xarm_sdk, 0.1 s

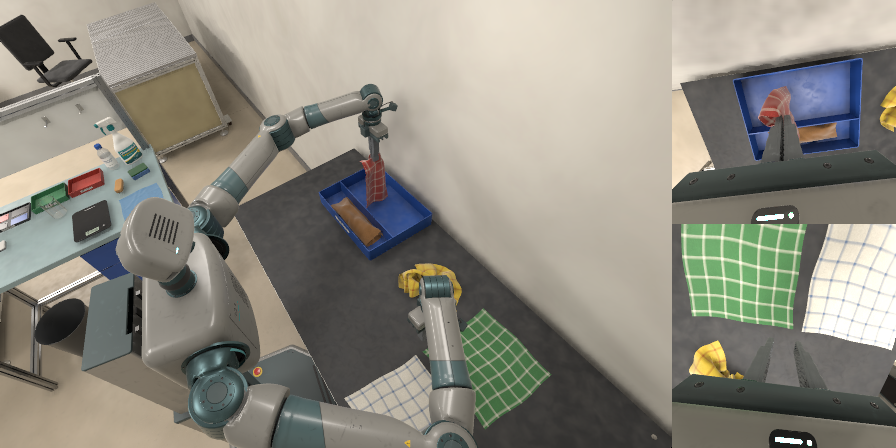R 593 -163 111, 0 0 -100, -98 -18 0, 38. L 722 496 247, 0 0 -100, 17 -98 0, 2. Base. Camera 320 -497 1150, 12 63 -77, 93 -35 -13
right.set_servo_cartesian([592.6, -162.9, 110.8, 179.8, -0.1, -79.9])
right.set_gripper_position(254)
left.set_servo_cartesian([722.2, 495.8, 247.1, -180.0, 0.1, 10.0])
left.set_gripper_position(16)
base.move(0.0, 0.0, 0.0)

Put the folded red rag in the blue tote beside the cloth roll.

right.set_servo_cartesian([592.7, -162.9, 110.7, 179.8, -0.1, -79.9])
left.set_servo_cartesian([720.0, 511.7, 233.7, -179.9, 0.0, 10.0])
left.set_gripper_position(0)
base.move(0.0, -0.1, 0.0)
